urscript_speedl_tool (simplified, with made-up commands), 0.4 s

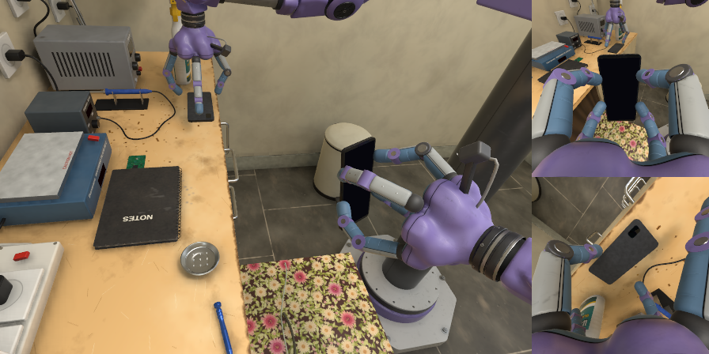R -164 454 847, 0 100 -1, -98 0 -17, 92, tips 0 -56 179, 145 0 159, 0 56 179, -146 0 157. L 188 340 356, -52 28 81, 49 -68 55, 80, tips 0 51 178, 50 -8 178, 7 -49 177, -52 6 178. Camera 1264, 5 68 73, 100 -8 0

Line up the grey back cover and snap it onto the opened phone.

right: speedl(in_tool([-0.001, 0.001, 0.029, 0.00, 0.00, -0.02]), a=5)
right: rq_move(134)
right: set_thumb([0.000, 0.000, 0.000])
right: set_index([0.000, 0.000, 0.000])
right: set_middle([0.000, 0.000, 0.000])
right: set_ring([0.000, 0.000, 0.000])
left: speedl(in_tool([0.000, 0.000, 0.000, 0.00, 0.00, 0.00]), a=5)
left: rq_move(170)
left: set_thumb([0.000, 0.000, 0.000])
left: set_index([0.000, 0.000, 0.000])
left: set_middle([0.000, 0.000, 0.000])
left: set_ring([0.000, 0.000, 0.000])
